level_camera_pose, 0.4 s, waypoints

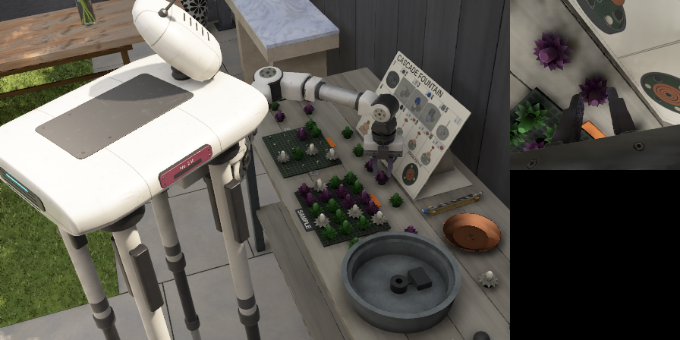R 275 1095 1393, 0 100 0, 98 0 -20, 30. Base. Camera 1959, -6 60 80, 99 10 0
R569774598500600500598500480030 B500500500

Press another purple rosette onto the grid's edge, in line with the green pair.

R569774598500600500598500480000
